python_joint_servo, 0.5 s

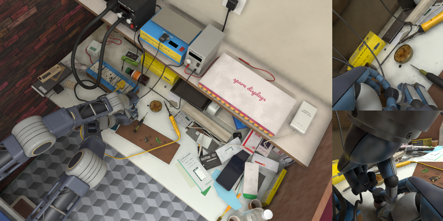R joints 5 75 37 80 47 -67 20, 913 -34 17, 83 19 -53, 22 -97 0, 18, tips 11 26 103, 20 57 106, 6 57 106, -8 36 47. L joints -17 65 -6 58 -13 21 28, 920 -34 36, 1 0 -100, -100 -1 -1, 8, tips 10 -25 91, 16 -53 92, 5 -38 53, -9 -36 47. Torso joints 469. Camera 467 -397 1248, 40 17 -90, 59 -80 11
right.servo_j([0.080, 1.301, 0.650, 1.392, 0.818, -1.172, 0.350])
right.gripper.move(0.018)
right.move_thumb(0.011, 0.026, 0.103)
right.move_index(0.020, 0.057, 0.106)
right.move_middle(0.006, 0.057, 0.106)
right.move_ring(-0.008, 0.036, 0.047)
left.servo_j([-0.297, 1.140, -0.102, 1.007, -0.233, 0.375, 0.491])
left.gripper.move(0.008)
left.move_thumb(0.010, -0.025, 0.091)
left.move_index(0.016, -0.053, 0.092)
left.move_middle(0.005, -0.038, 0.053)
left.move_ring(-0.009, -0.036, 0.047)
torso.move(0.469)

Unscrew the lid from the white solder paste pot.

right.servo_j([0.077, 1.308, 0.648, 1.386, 0.826, -1.178, 0.350])
right.gripper.move(0.003)
right.move_thumb(0.021, 0.062, 0.083)
right.move_index(0.017, 0.033, 0.096)
right.move_middle(0.004, 0.035, 0.094)
left.servo_j([-0.310, 1.147, -0.128, 1.002, -0.227, 0.389, 0.526])
left.gripper.move(0.000)
left.move_thumb(0.021, -0.050, 0.073)
left.move_index(0.021, -0.028, 0.074)
left.move_ring(-0.009, -0.037, 0.047)
